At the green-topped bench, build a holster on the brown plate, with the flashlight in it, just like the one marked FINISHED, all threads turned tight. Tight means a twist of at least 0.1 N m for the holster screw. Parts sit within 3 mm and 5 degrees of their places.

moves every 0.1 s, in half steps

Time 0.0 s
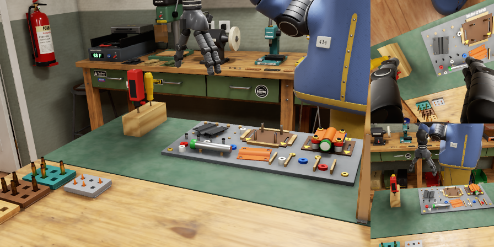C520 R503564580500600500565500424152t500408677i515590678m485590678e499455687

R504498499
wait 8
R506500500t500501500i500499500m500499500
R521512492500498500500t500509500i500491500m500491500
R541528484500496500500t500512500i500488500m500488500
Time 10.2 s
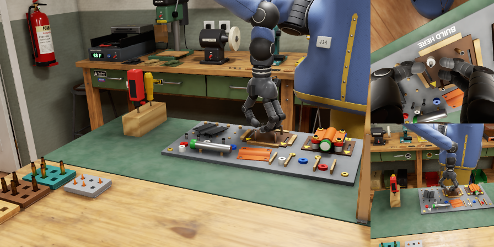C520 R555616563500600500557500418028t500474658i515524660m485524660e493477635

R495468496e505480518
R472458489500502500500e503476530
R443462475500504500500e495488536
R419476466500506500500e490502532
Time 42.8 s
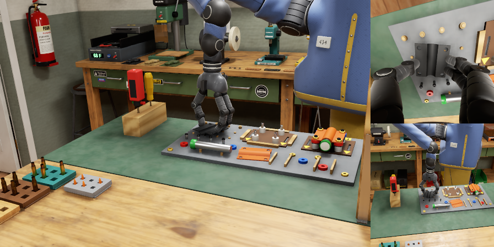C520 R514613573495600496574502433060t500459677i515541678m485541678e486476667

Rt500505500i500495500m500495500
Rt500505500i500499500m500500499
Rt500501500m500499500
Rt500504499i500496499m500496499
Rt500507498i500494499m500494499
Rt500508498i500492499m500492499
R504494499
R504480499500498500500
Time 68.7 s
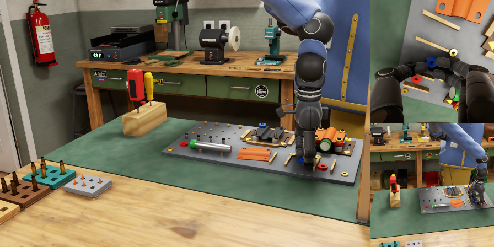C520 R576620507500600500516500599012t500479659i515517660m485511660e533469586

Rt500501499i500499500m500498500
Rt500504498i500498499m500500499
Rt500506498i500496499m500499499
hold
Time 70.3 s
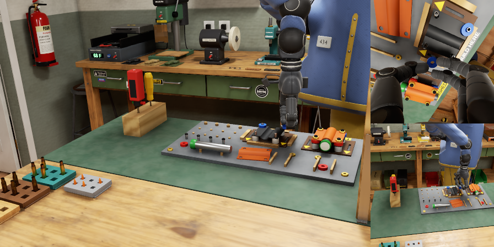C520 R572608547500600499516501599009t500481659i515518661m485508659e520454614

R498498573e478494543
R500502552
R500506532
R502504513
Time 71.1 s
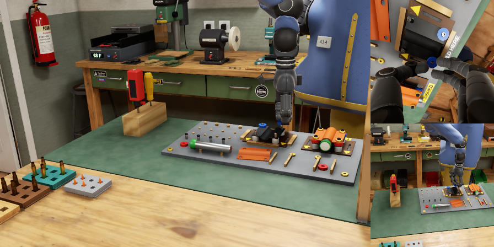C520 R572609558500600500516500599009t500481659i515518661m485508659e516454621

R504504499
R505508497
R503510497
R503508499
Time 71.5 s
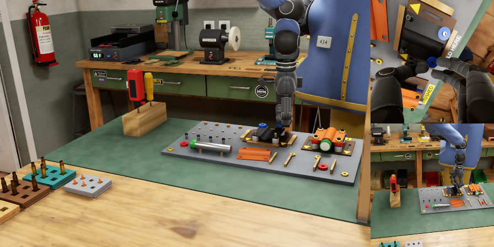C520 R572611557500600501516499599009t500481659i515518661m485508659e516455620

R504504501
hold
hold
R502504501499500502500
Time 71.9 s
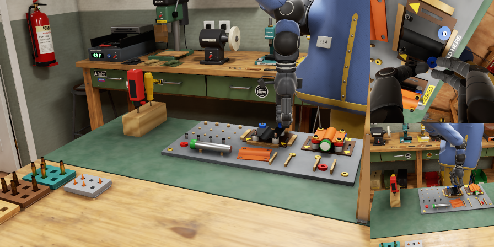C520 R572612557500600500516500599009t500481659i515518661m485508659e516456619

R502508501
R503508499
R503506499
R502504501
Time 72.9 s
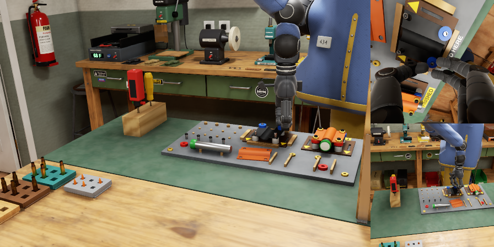C520 R572614557499600500516500599010t500481659i515518660m485508659e515457618

Rt500497500i500504500m500504500
Rt500496500i500505500m500505500
Rt500491500i500509500m500515500
Rt500493500i500506500m500515501
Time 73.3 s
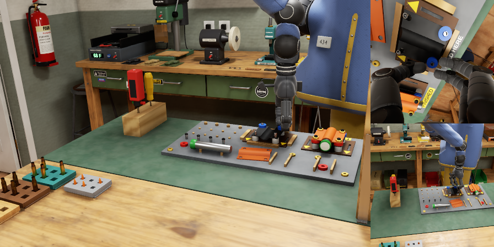C520 R572614557499600500516500599025t500474659i515525660m485518659e515457617

Rt500496500
hold
hold
hold
hold
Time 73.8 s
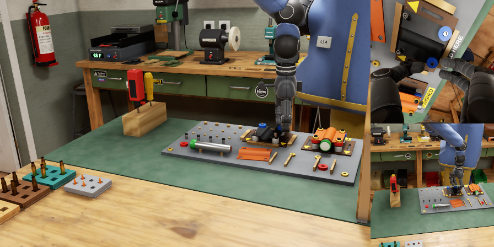C520 R572614557499600500516500599032t500472659i515527660m485526660e515457618

R500486500
R494472498500498500500e503482522
R466474495500488500500e493484536
R428486494500474500500e477496545
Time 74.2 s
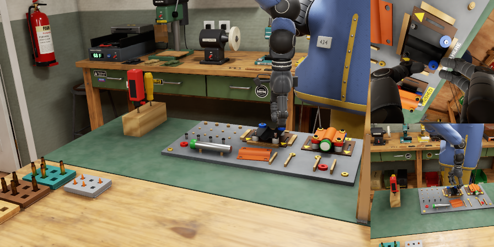C520 R566610557500600500509500600032t500472659i515527660m485526660e515454622

R406496491500460500500
R401498489500452500500e465516545
R401498489499446502500e451534547
R401496489499440502500e449540547
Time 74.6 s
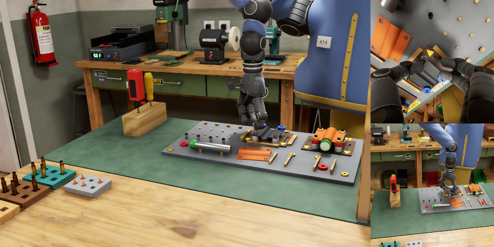C520 R544610555500600500471500596032t500472659i515527660m485526660e507457633

R402498492501438503500e451544543
R406498493501438503500e466530533
R406498491499436502500e467532531
R405494489499436502500e462540532
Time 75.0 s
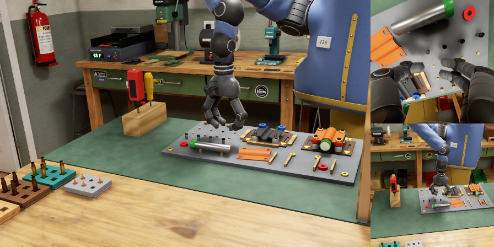C520 R522610553501600500430500571032t500472659i515527660m485526660e498465642

R402496492499440502500e454560534
R402498492499444502500e454564534
R408500494499452502500e471546520
R416498492501460504500e475542513
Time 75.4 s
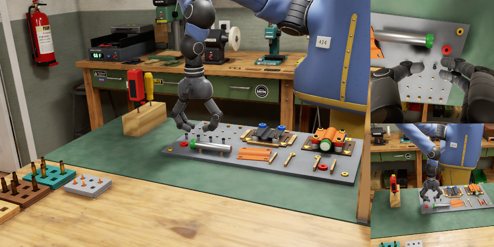C520 R500610551501600500408501538032t500472659i515527660m485526660e490475649

R435500492501470504500e479538508
R458508495499482502500
R478508497499492502500
hold
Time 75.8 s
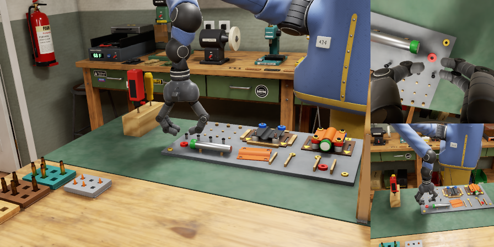C520 R491612550500600500404500527032t500472659i515527660m485526660e487481650

hold
hold
hold
R503518499500498500500
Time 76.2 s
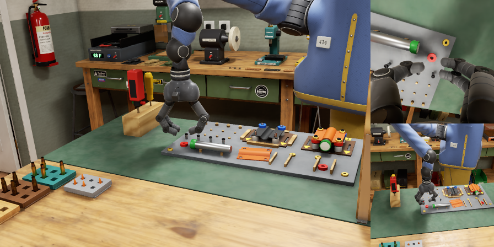C520 R491612550500600500404500527032t500472659i515527660m485526660e487480650

R505536497
R504538499
R504528499500500500500
R504512501
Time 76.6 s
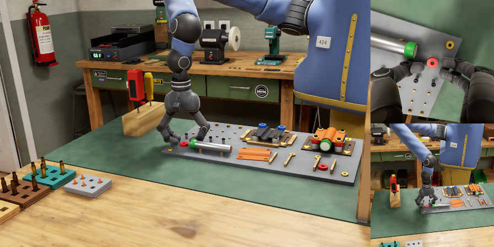C520 R491620550500600501403500526032t500472659i515527660m485526660e485485648

hold
hold
hold
R503498499t500506500i500495500m500496500
Rt500507500m500495500
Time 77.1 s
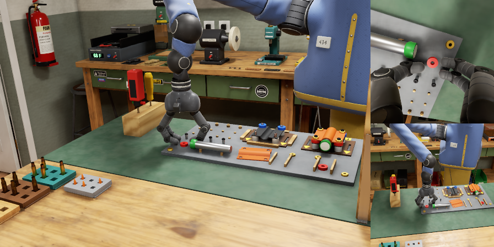C520 R491620550500600500403500526030t500473659i515526660m485526660e485485648

Ri500495500m500495500
Rt500503500i500495500m500495500
Rt500502500i500495500m500495500
Rt500502500i500495500m500495500
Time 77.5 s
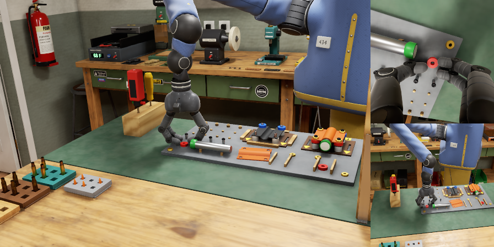C520 R491620550500600500403500526018t500479659i515519660m485519660e485485648

Rt500503500i500495500m500495500
Rt500499499i500499499m500495500
Ri500500499m500495500
Rm500495500
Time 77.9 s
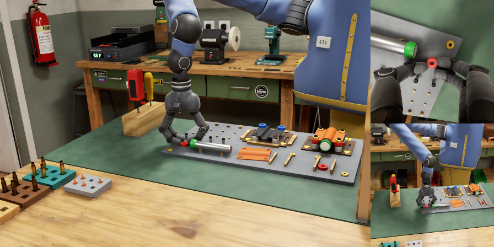C520 R491620550500600500403500526015t500479659i515518660m485513660e485485648

Rm500495500
Rm500495500
Rt500502500i500499500m500500499
Rt500505499i500497499m500499499
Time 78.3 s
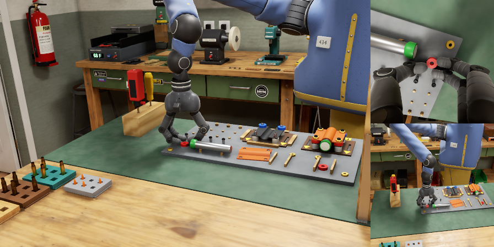C520 R491620550500600500403500526012t500479658i515518660m485508660e485486648

Rt500506500i500495500m500498500
Rt500501500i500499500m500500501
Rt500502499i500498499m500499500
Rt500503498i500497498m500499499
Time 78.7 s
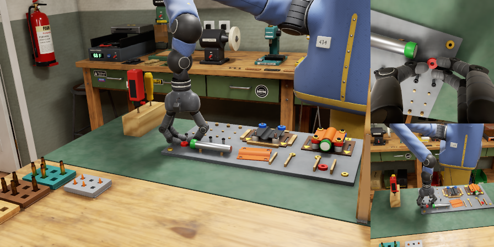C520 R491620550500600500403500526009t500481659i515517661m485508660e485485648

R503494499
R504480499t500504498i500495498m500497499
R513462500
R539450502
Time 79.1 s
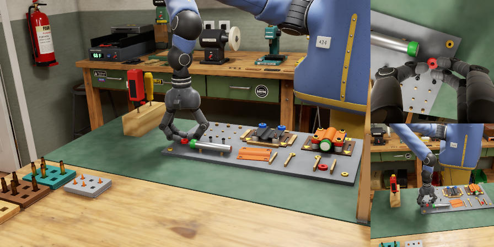C520 R492616550500600500403500526008t500481658i515518661m485506659e486483649

R569450501
R590464499
R601478501e512484483
R607490500501500498500e512488476
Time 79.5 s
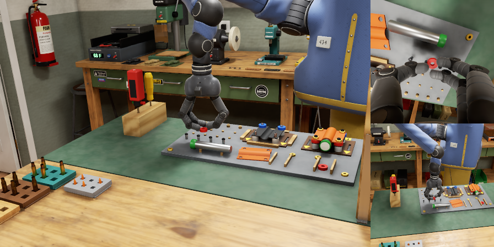C520 R510608550499600500403499526008t500481658i515518661m485505659e489478648

R607496500e511494472
R609498501e510498468
R607498500e512498464
R599496500e512500464
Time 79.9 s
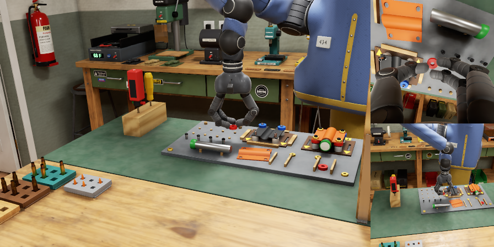C520 R533608551500600500404500526008t500481658i515518661m485505659e492475640

R588498501e511502466
R565502502e506504475
R542506501e501508484
R521504500e498508493
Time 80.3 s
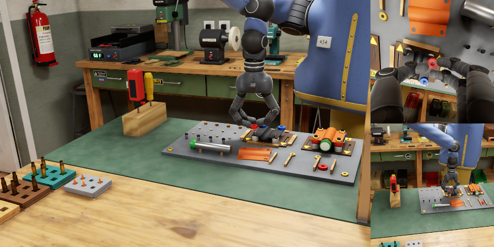C520 R547609551500600500403500526008t500481658i515518661m485505659e495475633

hold
hold
R503502499
R503508499
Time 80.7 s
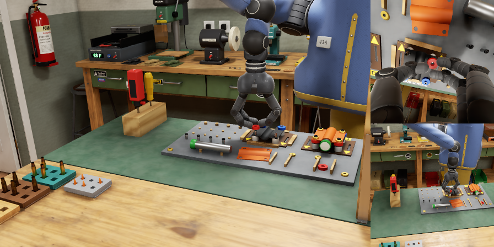C520 R548609551500600500403500526008t500481658i515518661m485505659e495475633

R503510499
R503508499500502500500
R503504499
hold
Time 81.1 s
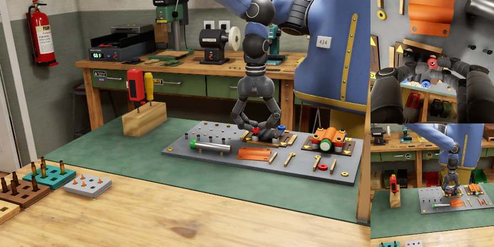C520 R548612551501600500404500527008t500481658i515518661m485505659e494477632

hold
R504504501
R502510501
R503510499
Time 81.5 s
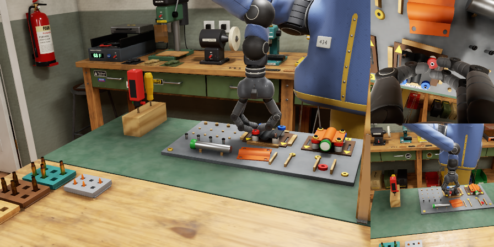C520 R548613551501600500404500527007t500481658i515518661m485505659e494478631

R503506499
hold
hold
hold
Rt500502499i500496498
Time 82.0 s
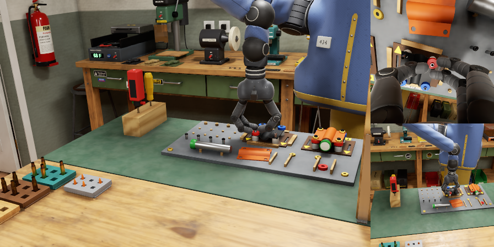C520 R548614550500600500404500527008t500481658i515518661m485505659e494479631

Rt500501500i500499500
Rt500499500i500501500m500501500
Rt500497500i500503500m500503500
Rt500496500i500504500m500504500
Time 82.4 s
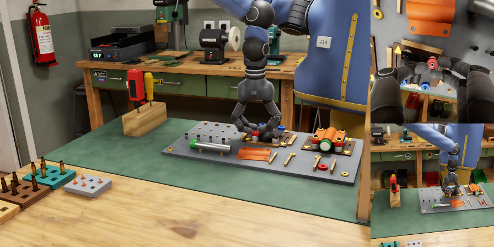C520 R548614550501600500404500527011t500480659i515519661m485506659e494479631

Rt500492500i500508500m500513501
Rt500492501i500509500m500516501
Rt500495500i500505499m500516501
Rm500511501
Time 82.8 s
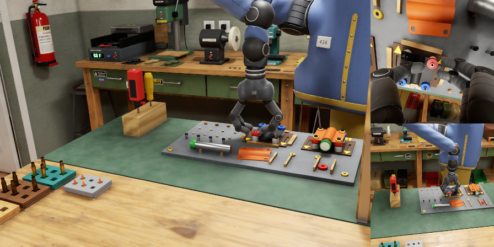C520 R548614550501600500404500527030t500472659i515527660m485523660e494479631

hold
hold
hold
R504494499500498500500
R508478494500494500500
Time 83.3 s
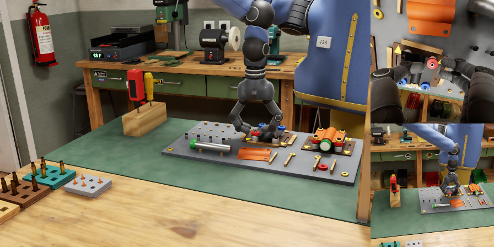C520 R548614550501600500404501526032t500472659i515527660m485526660e494478631

R514466481500490500500
R531470455500478500500
R547482433500464500500e540484435
R555490419499454502500
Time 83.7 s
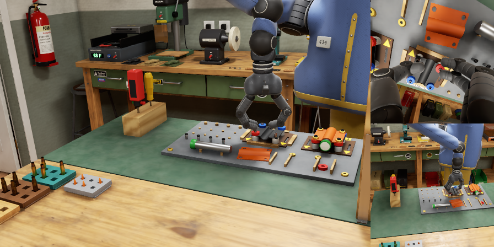C520 R554608542501600500400501509032t500472659i515527660m485526660e500474623

R556494417499448502500
R555498419498442499500
R555498419498438499500
R555498419498438499500e562490425
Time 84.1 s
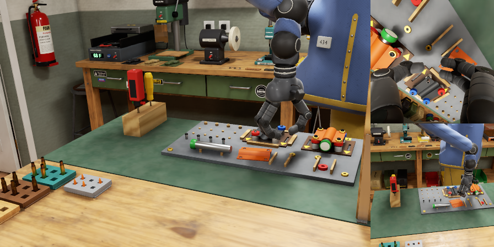C520 R566608523501600501406501466032t500472659i515527660m485526660e512473605

R555498419498440499500
R557496420498442499500
R554498423497448501500
R547502433497460501500e576482445
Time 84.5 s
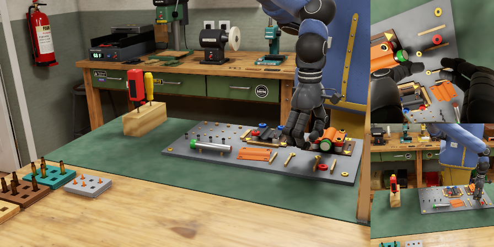C520 R577608505501600501429501429032t500472659i515527660m485526660e528470589

R541506444498470499500e607446454
R529510461498480499500e605442466
R518514476498488499500e575466476
R507512490498494499500e533490488
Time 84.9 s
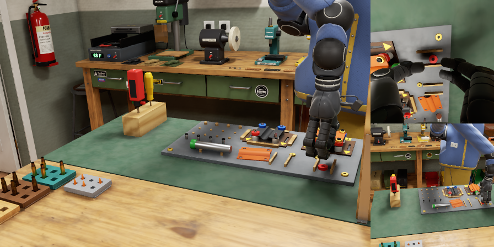C520 R584611496500600501443501418032t500472659i515527660m485526660e549460581

hold
hold
hold
hold
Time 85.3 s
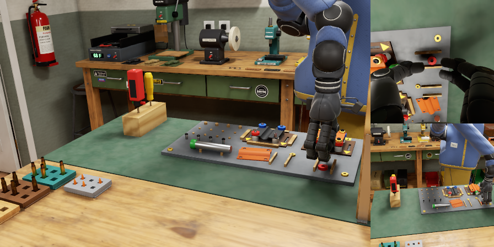C520 R584612495501600500443501418032t500472659i515527660m485526660e550460581

hold
Rt500493500i500507500m500507500
hold
Rm500506500
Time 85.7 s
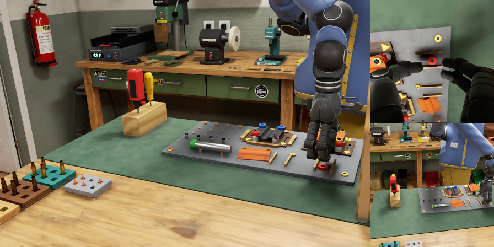C520 R584611496501600500443501418042t500467659i515531660m485531660e550459581

hold
R500504500
R494516498e504510489
R490526497e505514485
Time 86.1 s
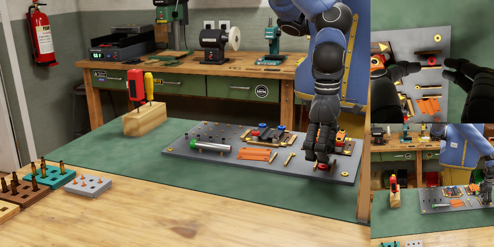C520 R583613495501600500443501418046t500465659i515534660m485533660e550460580

R494532498499500502500e501520484
R500530500
R502522501
R502512501
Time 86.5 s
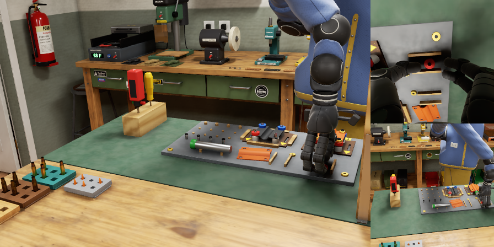C520 R582620495500600500443500418046t500465659i515534660m485533660e551464577

hold
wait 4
R501498503
hold
hold
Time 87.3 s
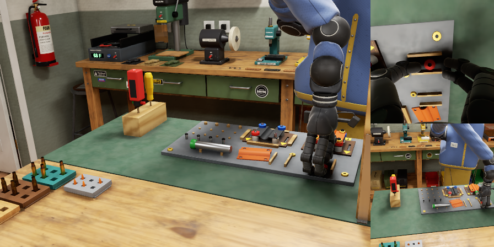C520 R582620495500600500443500418046t500465659i515534660m485534660e550464577

R496498492e506504494
R491498482e516502490
R492498479e519502487
R492498479e519502487
